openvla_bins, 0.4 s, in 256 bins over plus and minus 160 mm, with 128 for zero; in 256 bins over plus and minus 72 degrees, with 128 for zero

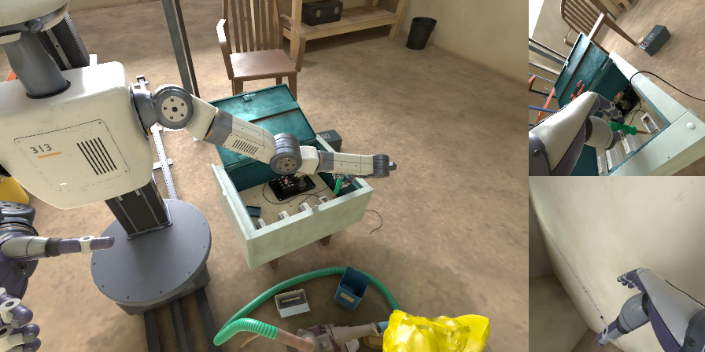R -210 107 290, 100 2 -7, -8 36 -93, 96, tips 15 -12 123, 21 106 124, 4 106 125, -13 107 122, -28 104 102. L 306 27 1091, -23 69 68, 33 72 -61, 9, tips 15 -33 125, 23 -55 124, 7 -60 126, -10 -43 56, -22 -41 51. Base. Camera 1200, -2 -70 -71

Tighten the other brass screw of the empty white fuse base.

128 128 128 128 128 128 255 128 128 128 128 128 128 128 128 128 128 128 128 128 128 128 127 130 127 129 152 152 0 128 128 128 128 128 128 128 128 128 128 128 128 128 128 128 128 128 128
